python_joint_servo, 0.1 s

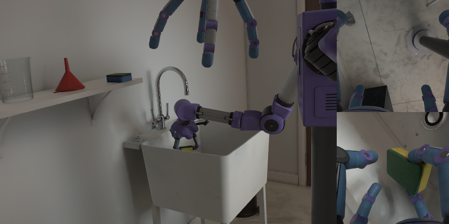R joints 21 16 80 13 -104 -41, 649 -538 276, 20 -57 -80, 42 79 -45, 80, tips 0 -49 179, 50 0 179, 0 50 179, -50 0 179. L joints 45 111 128 -91 122 -78, 321 368 806, 22 -12 -97, 25 -95 18, 195, tips 0 110 179, 110 0 179, 0 -110 179, -110 0 179. Camera 158 1131 839, 31 -92 -22, -95 -30 -9
right.servo_j([0.367, 0.272, 1.393, 0.233, -1.812, -0.713])
right.gripper.move(0.080)
right.move_thumb(0.000, -0.049, 0.179)
right.move_index(0.050, 0.000, 0.179)
right.move_middle(0.000, 0.050, 0.179)
right.move_ring(-0.050, 0.000, 0.179)
left.servo_j([0.779, 1.946, 2.237, -1.581, 2.128, -1.366])
left.gripper.move(0.195)
left.move_thumb(0.000, 0.110, 0.179)
left.move_index(0.110, 0.000, 0.179)
left.move_middle(0.000, -0.110, 0.179)
left.move_ring(-0.110, 0.000, 0.179)

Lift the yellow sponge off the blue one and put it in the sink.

right.servo_j([0.393, 0.283, 1.230, 0.215, -1.700, -0.695])
right.gripper.move(0.076)
right.move_index(0.048, 0.001, 0.178)
right.move_middle(0.002, 0.046, 0.178)
left.servo_j([0.778, 1.948, 2.237, -1.580, 2.126, -1.367])
